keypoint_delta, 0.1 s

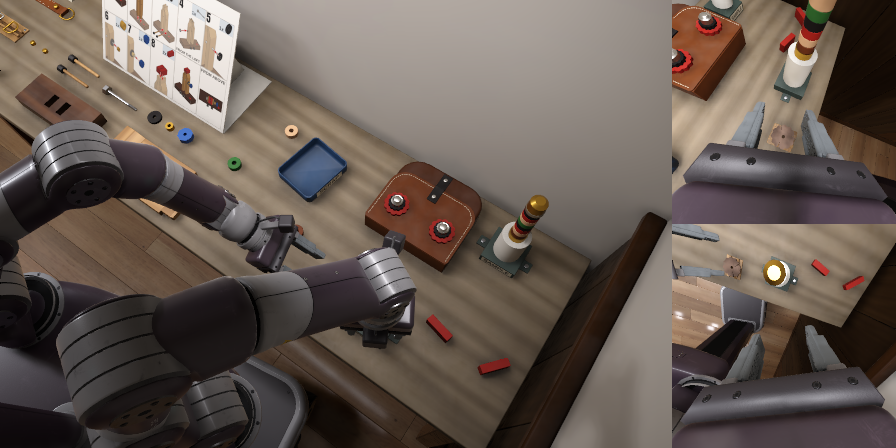R 25 793 184, 0 100 2, 100 0 -10, 59. L -89 968 337, 67 69 -26, -36 0 -93, 53. Base. Camera 1104, -4 91 41, 100 4 0

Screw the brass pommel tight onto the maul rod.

R497501474499500497499500498 L500500500 B500500500
